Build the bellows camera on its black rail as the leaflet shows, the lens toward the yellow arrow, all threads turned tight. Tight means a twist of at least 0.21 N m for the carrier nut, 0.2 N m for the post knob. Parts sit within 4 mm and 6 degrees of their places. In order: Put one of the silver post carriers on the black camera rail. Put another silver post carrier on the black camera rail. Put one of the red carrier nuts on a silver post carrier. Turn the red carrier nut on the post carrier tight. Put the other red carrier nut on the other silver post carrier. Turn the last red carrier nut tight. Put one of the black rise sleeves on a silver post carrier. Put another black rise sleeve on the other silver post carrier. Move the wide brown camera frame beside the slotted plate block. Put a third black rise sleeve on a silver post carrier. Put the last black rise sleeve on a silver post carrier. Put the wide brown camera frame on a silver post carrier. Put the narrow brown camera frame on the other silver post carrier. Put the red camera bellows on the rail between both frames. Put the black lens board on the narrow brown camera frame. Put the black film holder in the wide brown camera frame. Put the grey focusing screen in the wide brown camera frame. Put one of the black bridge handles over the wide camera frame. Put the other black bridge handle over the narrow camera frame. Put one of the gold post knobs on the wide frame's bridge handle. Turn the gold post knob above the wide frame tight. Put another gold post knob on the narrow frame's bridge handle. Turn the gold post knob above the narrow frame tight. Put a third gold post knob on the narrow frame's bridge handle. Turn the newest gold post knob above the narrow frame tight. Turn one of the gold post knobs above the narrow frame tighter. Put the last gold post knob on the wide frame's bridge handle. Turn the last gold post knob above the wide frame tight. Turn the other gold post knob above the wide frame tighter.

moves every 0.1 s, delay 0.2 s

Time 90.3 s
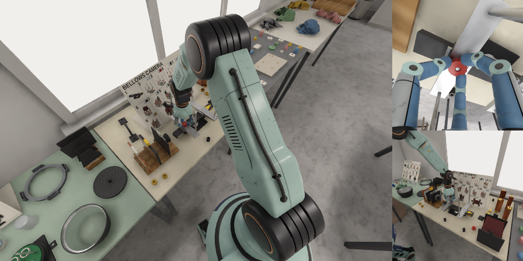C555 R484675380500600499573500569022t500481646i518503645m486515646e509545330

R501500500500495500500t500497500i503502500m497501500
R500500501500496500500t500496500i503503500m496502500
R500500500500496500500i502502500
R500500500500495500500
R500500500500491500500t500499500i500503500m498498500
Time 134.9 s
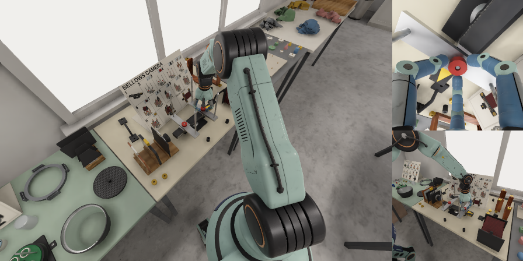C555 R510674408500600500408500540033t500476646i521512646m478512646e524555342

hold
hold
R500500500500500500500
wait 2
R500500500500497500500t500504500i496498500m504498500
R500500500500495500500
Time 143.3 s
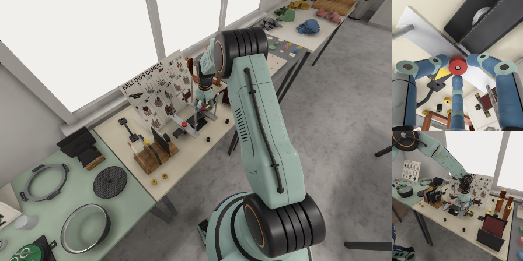C555 R510674408500600500408500540034t500475646i522512647m478512647e524554342

hold
hold
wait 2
R500501501
hold
hold
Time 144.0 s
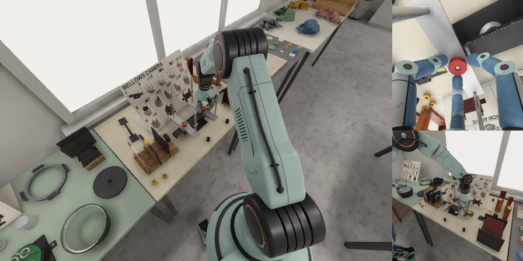C555 R510674408500600500401500514034t500475646i522512647m478512647e524555342

hold
R500500500500497500500t500504500i495498500m504498500
R500500500500495500500
R500500500500498500500t500504500i495497500m504498500
R500500500500506500500t500504500i500500499m504498500
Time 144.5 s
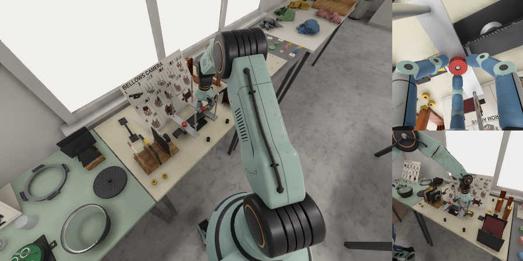C555 R510674408500600500401500512030t500477646i520511647m480511647e524555342

R500500500500523500500t500499500m502499500
R500500500500540500500t500504498i492496496m506496497
R500500500500548501500t500508496i486492494m511492494
R500500500500550501500t500513494i482490491m516489490
R500500499500550500500i484491493
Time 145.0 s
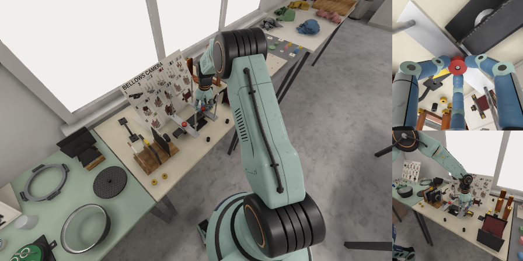C555 R510674408500600500414500551025t500479646i518510646m483511647e524555342

R500500499500550500500i484491492
R500500500500549501500
R500500500499550501500
R499500500499550500500t500510496i486494494m511490493
R499500500500549500500t500509497i486495495m509491495
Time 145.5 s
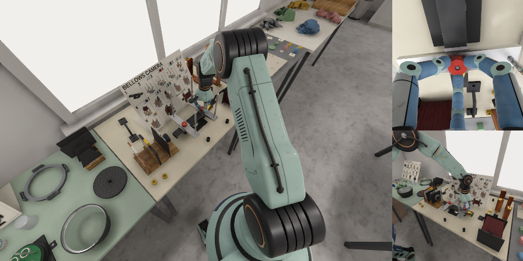C555 R510675408499600500490500600023t500480646i517509646m484510646e524555342

R499500500500550500500t500510496i484496493m510491495
R500500500500547500500t500512495i483498493m512487493
R501500500500529500500i481501492m512483491
R501500500500510501500i481504493m510480491
Ri480505493m508479492
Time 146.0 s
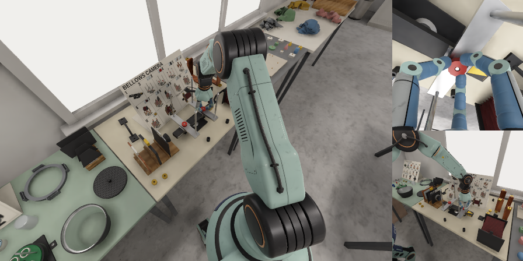C555 R510674408500600500570500571023t500481646i518502645m486515646e524555342

R501500500500501500500i480506493m508478491
hold
Ri480507493
R501500499500500500500t500509496i485502495m509486494
R501500499500498500500t500503499i495501499m503495499
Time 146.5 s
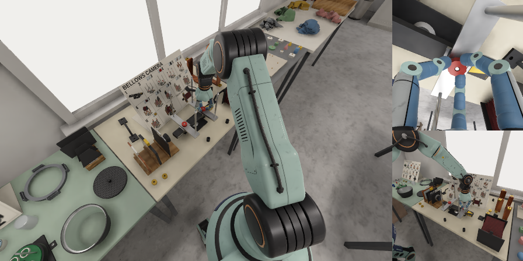C555 R510674408500600500573500569022t500481646i518503645m485514646e524555342

R501500499500495500500t500499500i501500500m499501500
R501500500500495500500t500497500i502502500m497501500
R500500500500496500500t500496500i502502500m497501500
R500500500500496500500
R500500500500495500500t500499500
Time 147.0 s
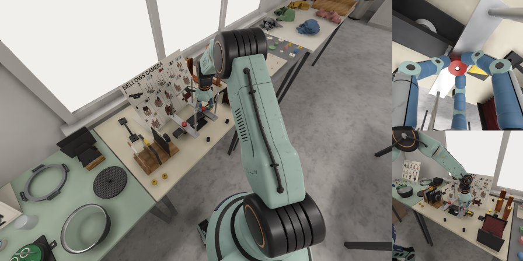C555 R510674408500600500568500573028t500478646i521503646m484515646e524555342

R500500500500492500500
R500500500500486500500t500501500
R500500500500473500500t500499500i501504500m498499500
R500500500501461500500i501506500m497498500
R500500500501457500500i500506500m497498500
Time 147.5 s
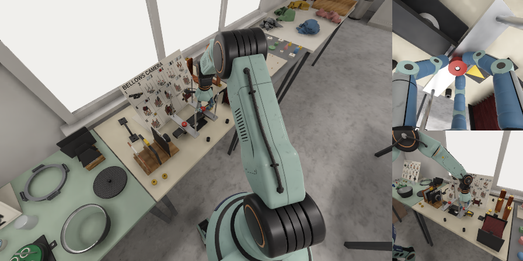C555 R510674408499600500546501589031t500477646i522505646m482515646e524555342

R500500500500456499500m498498500
R500500500500456499500i500503500
R500500500500455500500
R500500500500456500500
R500500500500456499500
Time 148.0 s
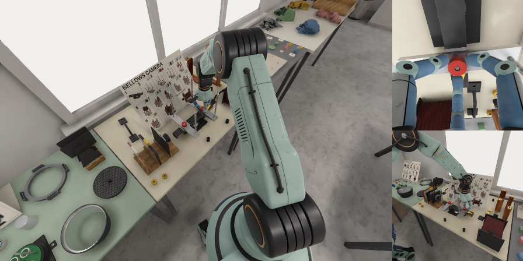C555 R510674408500600500473500596033t500475646i522512646m479513646e524555342

R500500500501456499500
R500500500500456500500
R500500500500456500500
R500500500500458500500
R500500500500474500500
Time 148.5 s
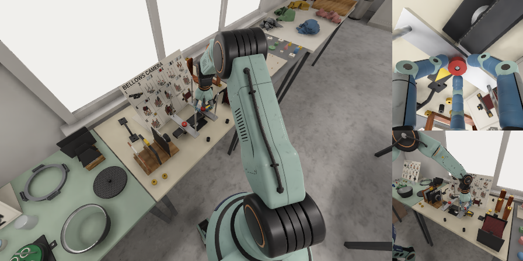C555 R510674408500600500410500544034t500475646i522512646m479513646e524555342

hold
hold
hold
Rt500504500i497498500m504497500
hold
R500499500t500504500m504497500
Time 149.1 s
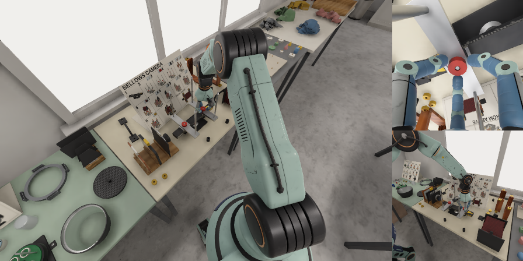C555 R510675408499600500401499515032t500476646i521512646m479512646e524555342

Rt500499501i497498501m501500500
R500500500t500499500i497498500
Ri496498500
Rt500506498i493496497m508495497
Rt500516493i482490489m520489489
Rt500521490i476487484m525486484
Rt500519491i477487485
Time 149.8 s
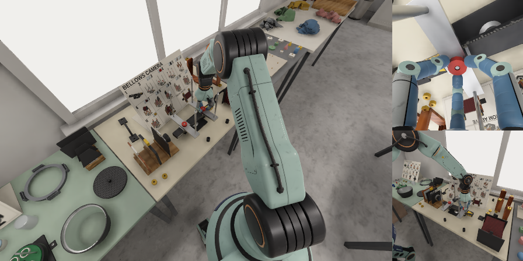C555 R510674408499600500401499515026t500478646i517510647m482510647e524555342

R500499500500503500500
R500499500500509500500
R500499500500514500500
R500499500500516500500t500520489i473486482m526485483
R499499499500517500500t500523487i469485479m527482480
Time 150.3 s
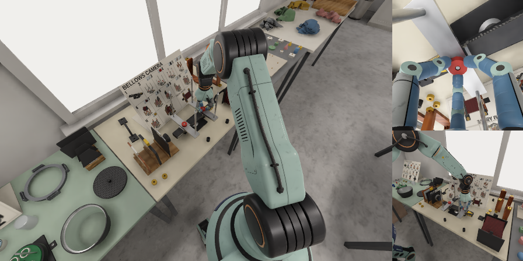C555 R510675408499600500404500526023t500481646i518508646m485510646e524555342

R499499499500516500500t500525485i466485475m528480477
R499499499500514500500i465486476
R500499500500509500500t500523487i468490479m525479480
R500499501500506500500t500520490i471493484m522479483
R500499501500505500500t500517492i474496487m519480486
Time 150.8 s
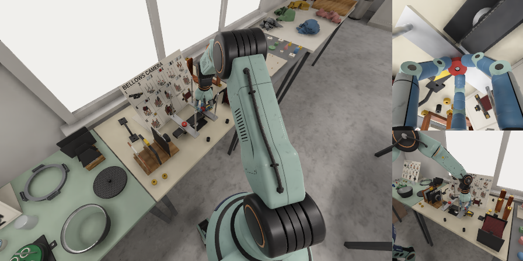C555 R510675408500600500413500549021t500481645i517505645m486513646e524555342

R500499501501505500500t500520490i471495484m521478483
R500499501501506500500t500522488i467494480m524476480
R500499501500508501500t501525486i465493477m526474477
R500499501500512501500m526473476
R500499501500513500500t501525486i465495478
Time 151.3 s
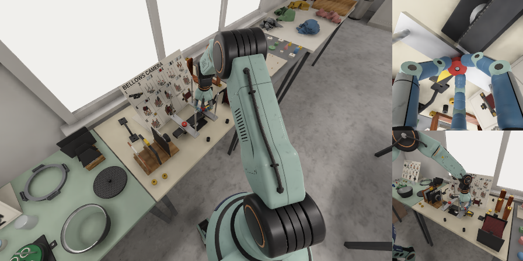C555 R510675408500600500419500558021t500481645i517504645m486513646e524555342

R500499501500510500500t501524486i464497478m525471476
R500499501500507500500
R500500500500498500500t501524486i464499478m523469476
hold
Rt501524486i463500478m523467476
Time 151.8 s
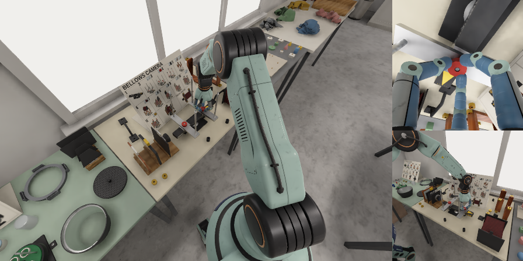C555 R509675407500600500429500570021t500482645i517503645m487515646e524555342

hold
Rt501524486i463501478m523467475
R501500501500503500500
R501499502500509500500t501524486i463502478m523466475
R501499503500514500500
R501499503500517500500t501524486i463503478
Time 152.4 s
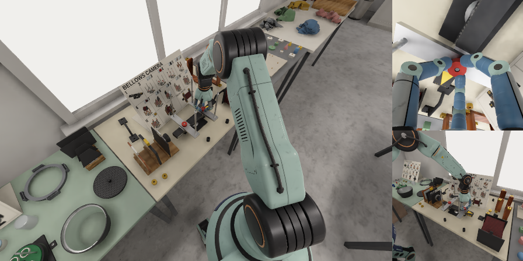C555 R509675407500600500429500571021t500482645i516504645m485513646e524555342

R501499502500516500500t501524486i462504478m524467474
R500500500500499500500t501524486m524466474
Rt502524486i462505478
R501500501t501524486
Rt501524486
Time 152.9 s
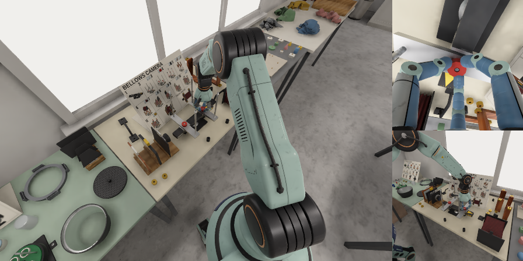C555 R509675407500600500437500578021t500482645i515506645m482511646e523555342

Rt501524486
Rt501522488i467498480m529473475
R502500502500500500500t501510495i484499493m514488492
R502499503500496500500t500499500i501500500m500501500
R502499503500494500500t500497500i502501500m498501500
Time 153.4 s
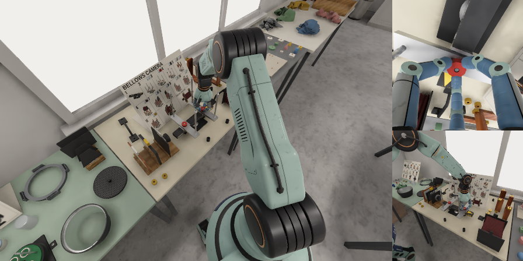C555 R509675407500600500436500577022t500482645i515507645m481509647e523555342

R502500503500494500500t500496500i502503500m496502500
R501500502500494500500t500495500i504506500m495503500
R501500500500494500500t500494501i504507500m497503500
R501500500500496500500t500497501i504506501m499502500
R500500500i502502501
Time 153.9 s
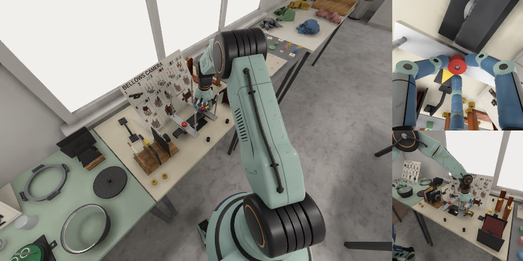C555 R510674408500600500428500569034t500475646i521511646m477512647e524555342

hold
hold
R500487499499498500500t500502500i498498500m503499500
R500473499t500504499i495497498m505497498
R500458499t500512496i485491494m515492494
R501447499t500504499i494497498m506497498
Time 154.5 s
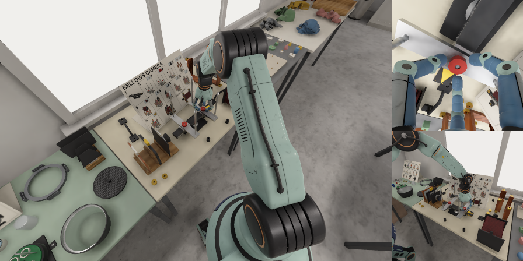C555 R510672408500600500425500567038t500474647i523514647m477513647e524554341

R504439499500501500500t500509497i489494495m511494495
R507437498500503500500t500494502i507504503m493504503
R513439496499507500500
R521445494499510500500m491505504
R527461492499513500500t500498501
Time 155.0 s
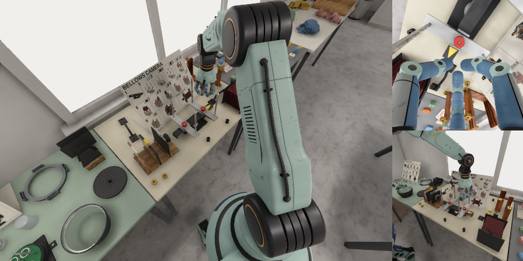C555 R511643408500600500427500568014t500483644i512507643m488507643e527538332

R531479491499515500500
R540498489500519499500
R547513487500523499500
R543529488499521500500
R532543492499516500500
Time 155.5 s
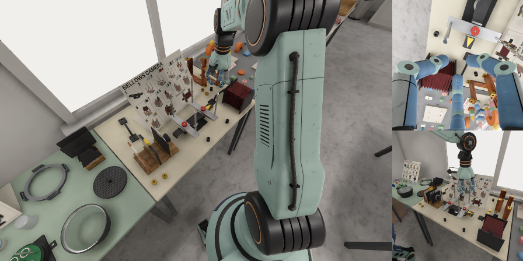C555 R527626403500600500447500585032t500476646i520512646m480512647e535528323

R520555495500510499500
R511561497500505499500
R507564498500503500500
R506563499501503500500
R505557498501503500500
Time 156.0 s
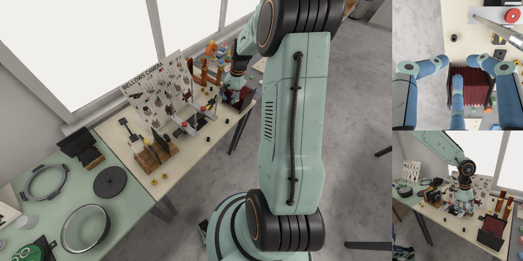C555 R543654398500600499472501596032t500476646i520512646m480512647e541537333

R504547498501502500500
R503533499501501500500
R502522500
R501511500
hold
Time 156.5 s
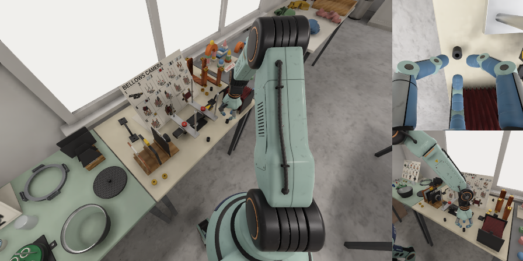C555 R546680397500600499476501597032t500476646i520512646m480512647e542550342

R500500500
hold
R500501500
R500505500
R500511501
R500515501
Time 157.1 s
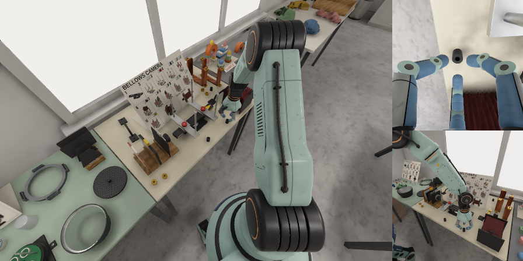C555 R546682398500600500476500597032t500476646i520512646m480512647e542551342

R500516500
R500513500500501500500
R500509500
hold
hold
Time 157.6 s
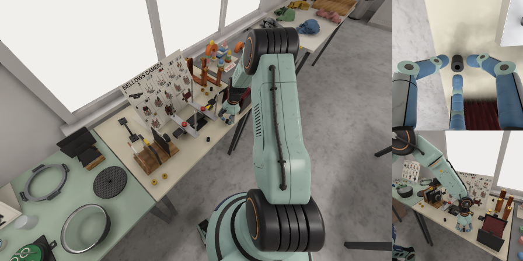C555 R546689398500600499476500597032t500476646i520512646m480512647e542556345

R500500500
hold
Rt500505500i497498500m504497500
hold
Rt500505500i497498500m504497500
Rt500505500i497498500m505498500
